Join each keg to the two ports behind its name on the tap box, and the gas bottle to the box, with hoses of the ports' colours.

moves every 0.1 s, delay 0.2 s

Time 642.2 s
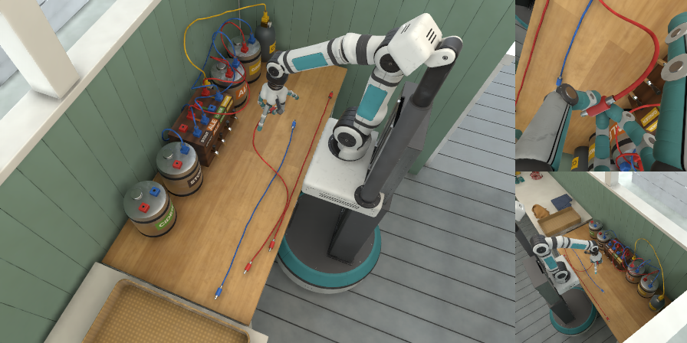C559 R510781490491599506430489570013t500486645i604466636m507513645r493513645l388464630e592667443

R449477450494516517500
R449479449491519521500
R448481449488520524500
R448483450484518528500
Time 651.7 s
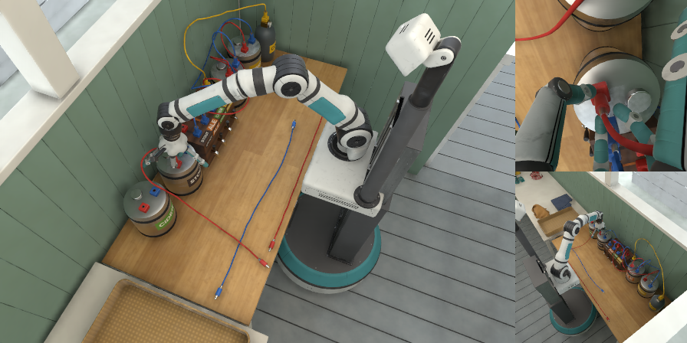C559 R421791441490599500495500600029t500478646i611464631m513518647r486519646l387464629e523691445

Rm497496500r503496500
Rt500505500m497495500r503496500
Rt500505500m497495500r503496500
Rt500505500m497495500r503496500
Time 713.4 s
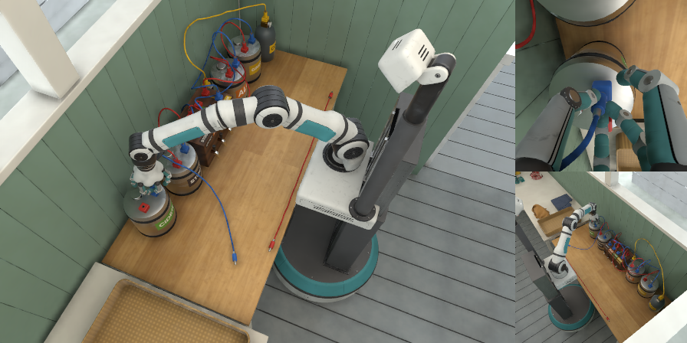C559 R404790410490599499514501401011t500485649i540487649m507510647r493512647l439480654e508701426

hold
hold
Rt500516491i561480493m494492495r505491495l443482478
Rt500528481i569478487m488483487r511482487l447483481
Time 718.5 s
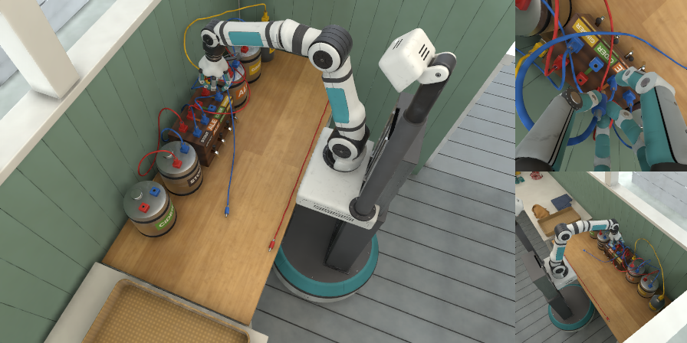C559 R455763508487599507448499414010t500487648i541487651m507510647r494513647l434478655e548673454

R501536501
R501527500
R501515500
hold
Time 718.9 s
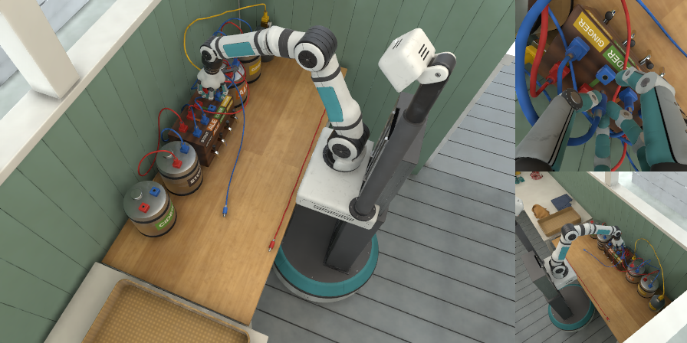C559 R452782512485599509447500415010t500487648i541487651m507510647r494513647l434478655e541678459

hold
hold
hold
hold
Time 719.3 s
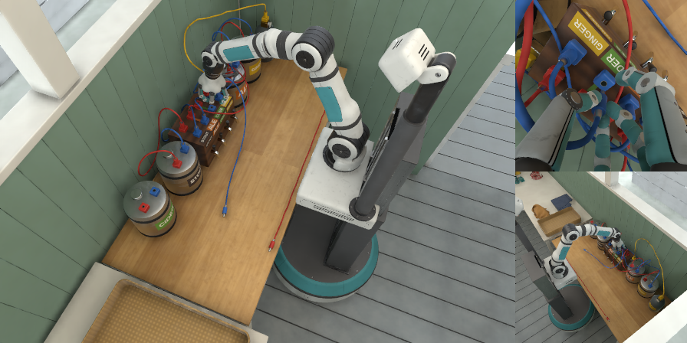C559 R452786512485598509447500415010t500487648i541487651m507510647r494513647l434478655e539679459

R500508501500500501500
R500516501
R500517501
R500512500
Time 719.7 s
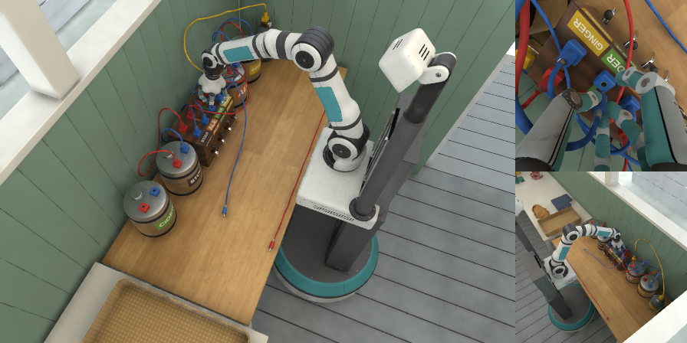C559 R451788512484598509447499415010t500487648i541487651m507510647r494513647l434478655e539679459

R501507500
R503505500
R502507500
R501509500
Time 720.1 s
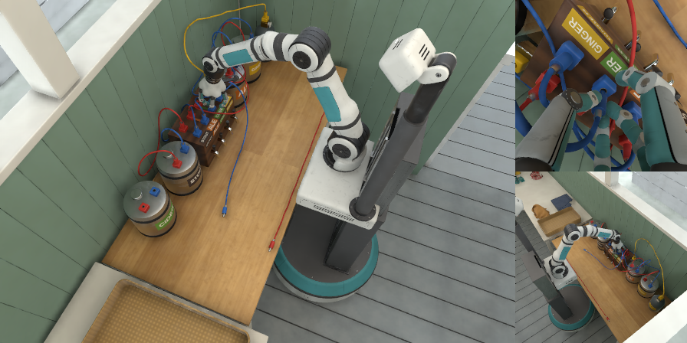C559 R451792512484598509447499415010t500487648i541487651m507510647r494513647l434478655e537680461

hold
hold
hold
R501507500
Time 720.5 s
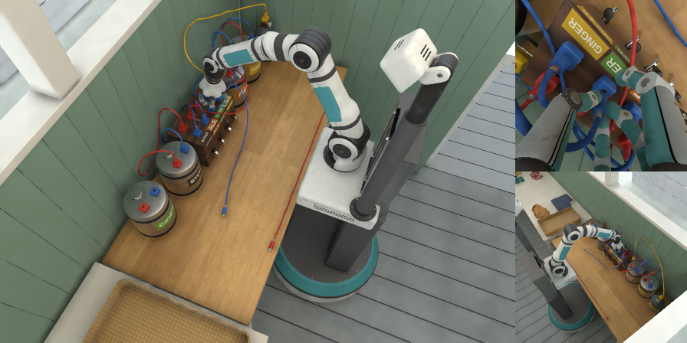C559 R451792512483598510447499415010t500487648i541487651m507510647r494513646l434478655e537680461

R501506500
R501505501
R501504501
R502502500
R503502499
hold
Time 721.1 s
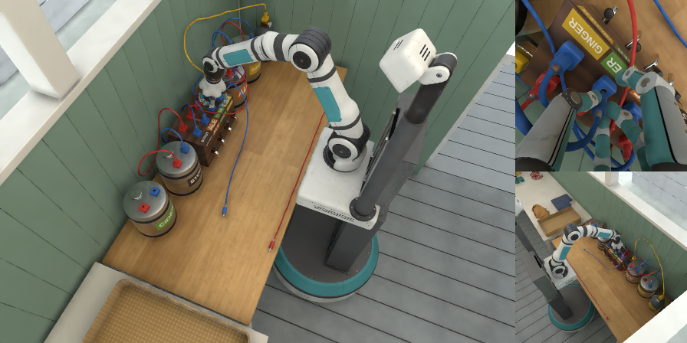C559 R451792512484598509447499415010t500487648i541487651m507510647r494513647l434478655e537680461

R501500499
R501501499
R501500499
R501499499
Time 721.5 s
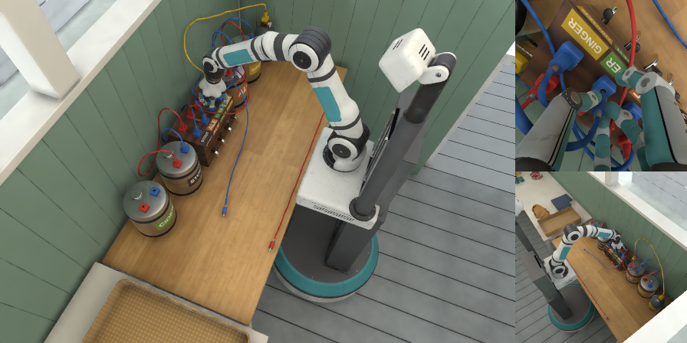C559 R451792512484598509447499415010t500487648i541487651m507510647r494513647l434478655e537680460

R500500500
R500499501
R501499502
R501500502
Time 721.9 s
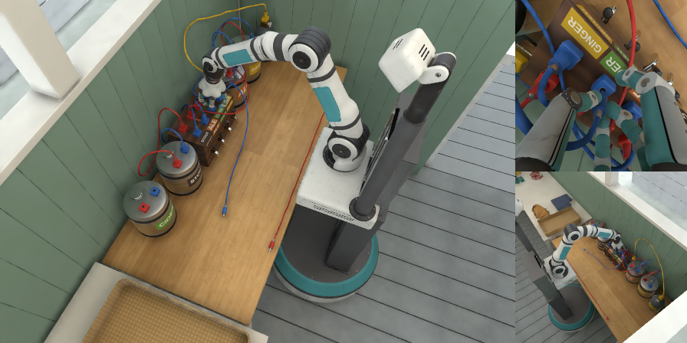C559 R451792512484598509447499415010t500487648i541487651m507510647r494513647l434478655e537680460

R501502501
R501502500
R502503500
R501503500
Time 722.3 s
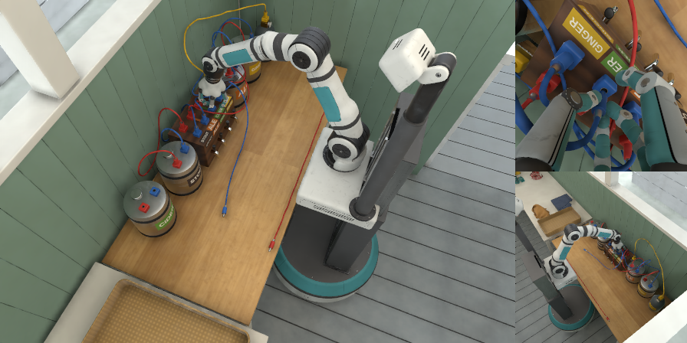C559 R451792512484598509447499415010t500487648i541487651m507510647r494513647l434478655e537680461

R501501501
R502501502
R503501501
R504500501
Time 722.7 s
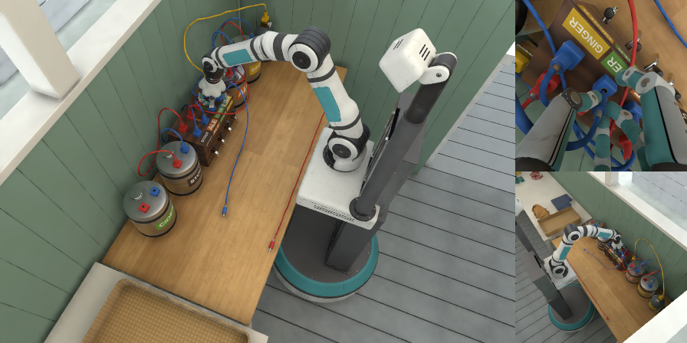C559 R451792513484598509447499415010t500487648i541487651m507510647r494513647l434478655e537680461

hold
R503500501
R504498500
R503499499
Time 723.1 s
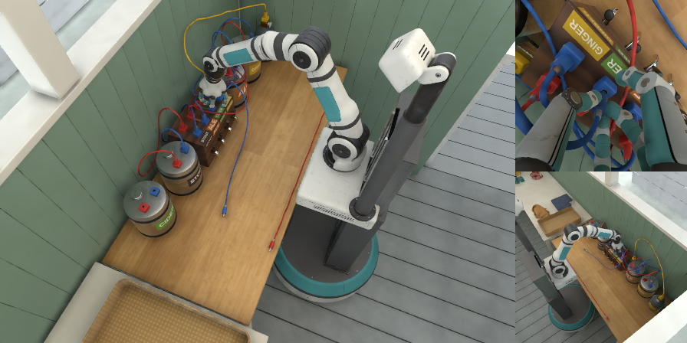C559 R451792513484598509448499415010t500487648i541487651m507510647r494513647l434478655e537680461

R501501499
R500502499
R501502500
R502503501
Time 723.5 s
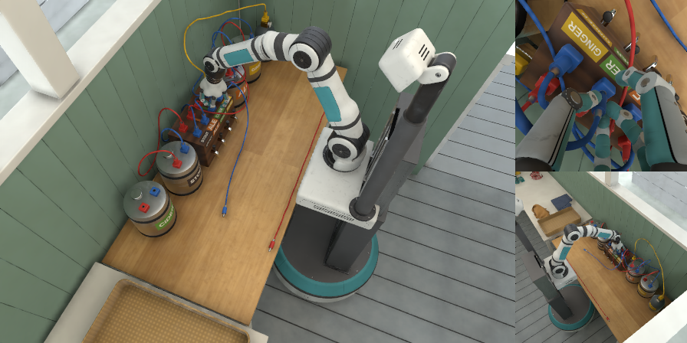C559 R452792512484598509447499415010t500487648i541487651m507510647r494513647l434479655e538680461

R501503501
R501503501
R501503500
R501504500499499500500
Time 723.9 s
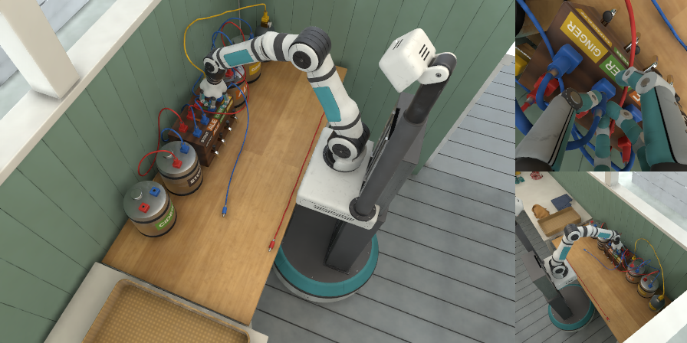C559 R452793512484598509447499415010t500487648i541487651m507510647r494513647l434478655e537680461

hold
hold
hold
R502503500
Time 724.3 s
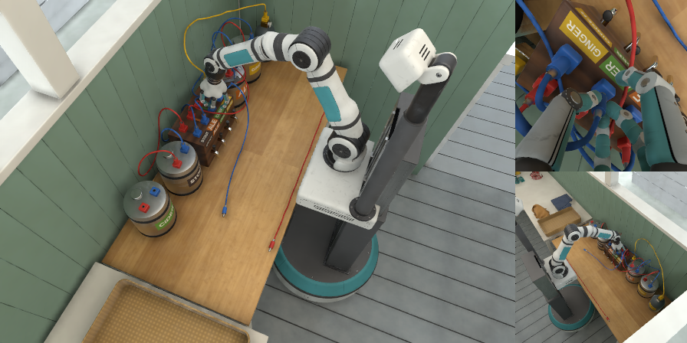C559 R452794512484598508448499415010t500487648i541487651m507510647r494513647l434478655e537680461

hold
R501503500
R501503500
hold
